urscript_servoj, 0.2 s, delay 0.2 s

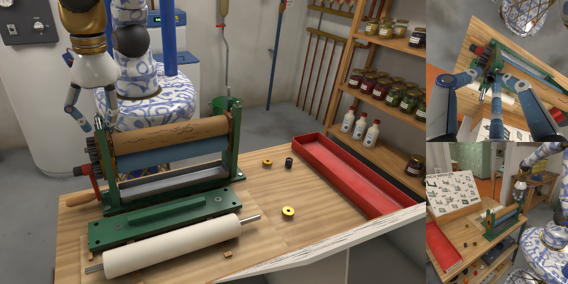R joints -13 12 -36 115 8 56 -116, 420 -121 224, 0 0 -100, 1 100 0, 18, tips 0 -38 147, 7 2 148, -7 3 148. Torso joints 585. Base. Camera 987 -124 519, -77 34 -54, 39 92 2
servoj([-0.2322, 0.2060, -0.6226, 2.0060, 0.1456, 0.9744, -2.0252])
rq_move(222)
set_thumb([0.000, -0.038, 0.147])
set_index([0.007, 0.002, 0.148])
set_middle([-0.007, 0.003, 0.148])
set_torso([0.585])
set_base([0.000, 0.000, 0.0000])

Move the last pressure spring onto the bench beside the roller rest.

servoj([-0.2278, 0.2088, -0.6223, 2.0091, 0.1476, 0.9677, -2.0303])
rq_move(255)
set_thumb([0.000, -0.029, 0.147])
set_index([0.003, 0.002, 0.147])
set_middle([-0.003, 0.002, 0.147])
set_base([0.000, 0.000, 0.0002])
